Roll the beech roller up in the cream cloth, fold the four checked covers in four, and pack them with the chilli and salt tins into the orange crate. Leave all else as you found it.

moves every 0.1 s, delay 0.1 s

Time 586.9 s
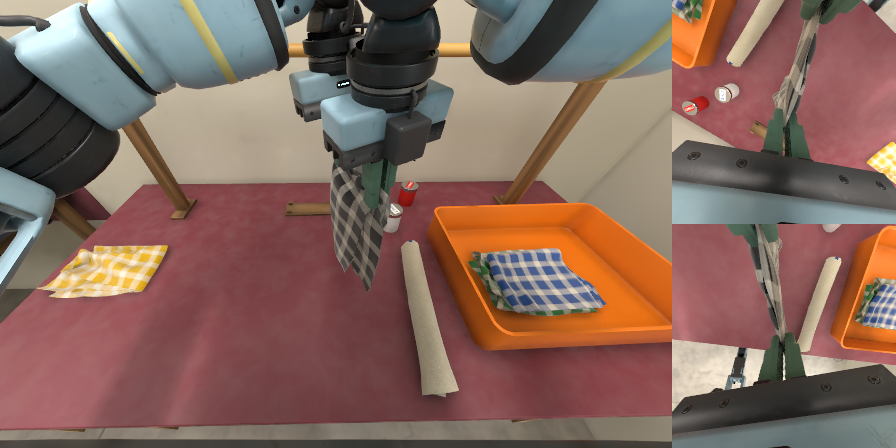C545 R511550308506599510591490540005e581509287 L499550334511599499409510460005e432522296 E500545

hold
hold
hold
hold
hold
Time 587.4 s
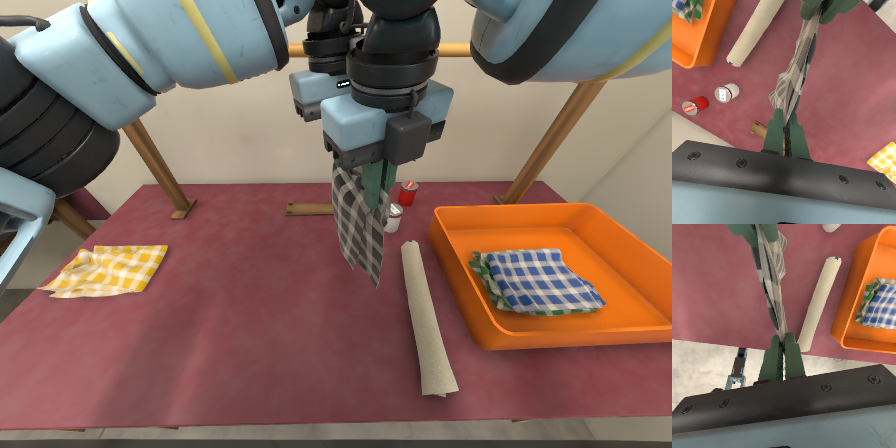C545 R511550308506599510591490540005e581509287 L499550334511599499409510460005e432522296 E500545

hold
hold
hold
hold
hold
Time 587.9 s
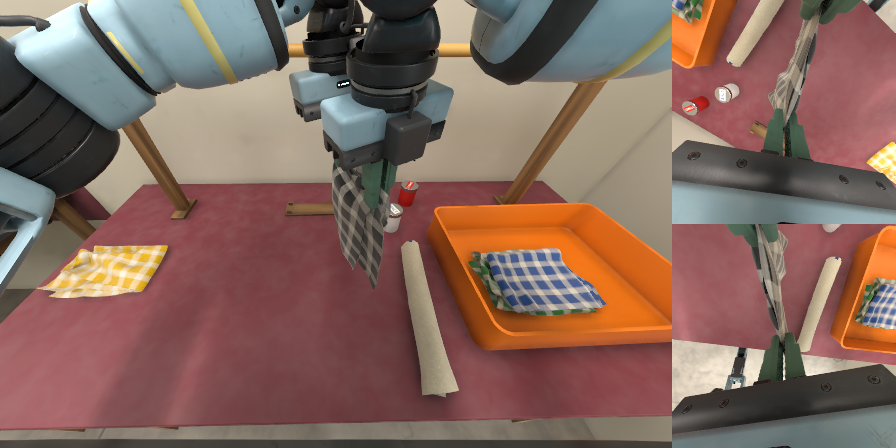C545 R511550308506599510591490540005e581510287 L499550334511599499409510460005e432522296 E500545

hold
hold
hold
hold
hold
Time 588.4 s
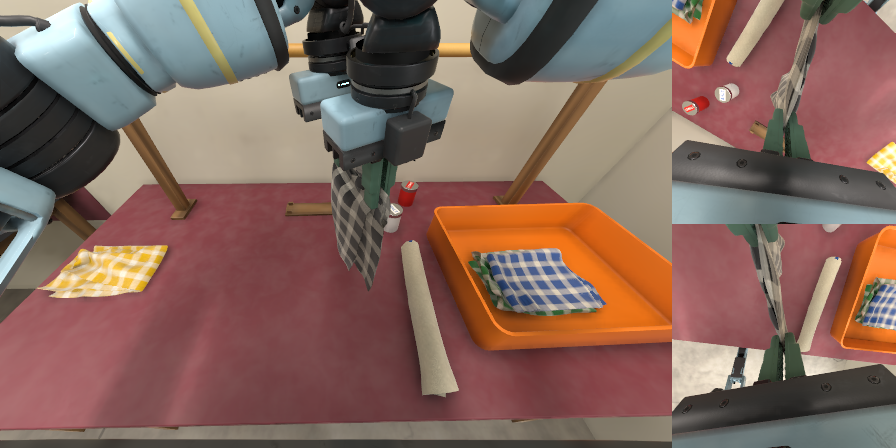C545 R511550308506599510591490540005e581510287 L499550334511599499409510460005e432522296 E500545

hold
hold
hold
hold
hold
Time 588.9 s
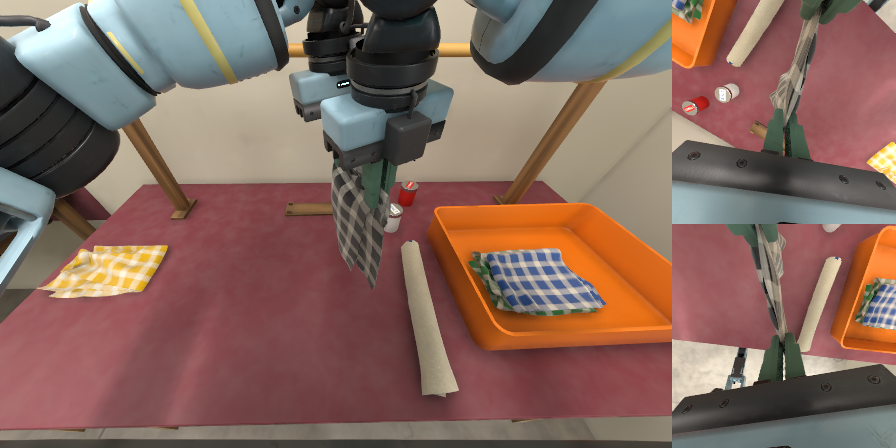C545 R511550308506599510591490540005e581510287 L499550334511599499409510460005e432522296 E500545

hold
hold
hold
hold
hold
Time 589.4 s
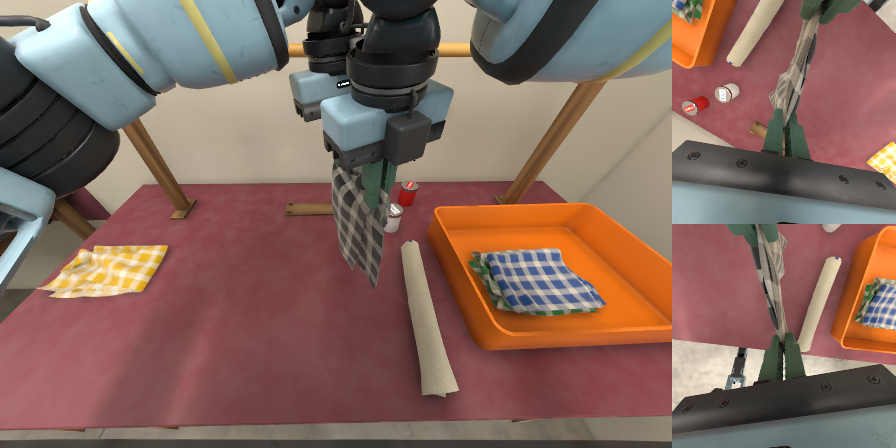C545 R511550308506599510591490540005e581510287 L499550334511599499409510460005e432522296 E500545

hold
hold
hold
R490504499499502501500 L490504502500501502500
R479509498498504503500 L481508502500503504500
